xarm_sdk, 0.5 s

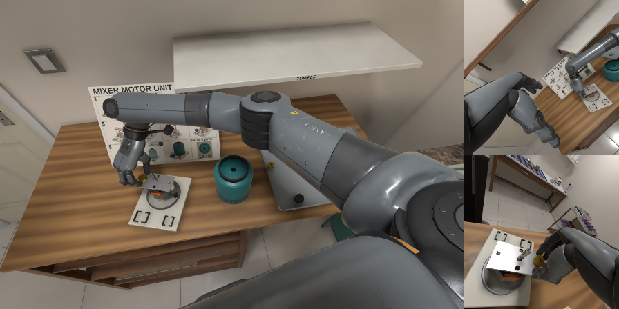R 528 127 1027, 1 0 -100, -66 75 0, 26, tips 16 26 124, 25 67 125, 6 69 125, -13 40 67. L 390 328 1486, 0 1 -100, -94 34 0, 96, tips 17 13 122, 29 -106 123, 6 -107 125, -18 -107 121. Base. Head -20 54. Camera 120 -25 1590, 56 -20 -80, -34 -94 0
right.set_servo_cartesian([527.9, 127.4, 1026.9, -180.0, 0.4, -138.7])
right.set_gripper_position(231)
right.move_thumb(16.4, 25.5, 123.8)
right.move_index(25.3, 67.2, 125.4)
right.move_middle(5.6, 68.9, 125.0)
right.move_ring(-13.1, 40.3, 66.6)
left.set_servo_cartesian([390.4, 327.9, 1486.5, 179.9, 0.5, -110.2])
left.set_gripper_position(850)
left.move_thumb(16.9, 12.7, 121.9)
left.move_index(29.1, -106.0, 123.5)
left.move_middle(5.6, -106.9, 124.6)
left.move_ring(-18.0, -107.0, 121.0)
base.move(0.0, 0.0, 0.0)
head.move(-19.7, 53.6)

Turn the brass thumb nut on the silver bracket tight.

right.set_servo_cartesian([527.0, 128.5, 1027.2, -179.8, 0.0, -131.6])
right.set_gripper_position(34)
right.move_thumb(18.0, 39.4, 120.1)
right.move_index(24.1, 57.3, 122.5)
right.move_middle(5.6, 61.3, 122.4)
right.move_ring(-13.1, 40.3, 63.6)
left.set_servo_cartesian([389.8, 328.6, 1486.4, 179.9, 0.4, -110.2])
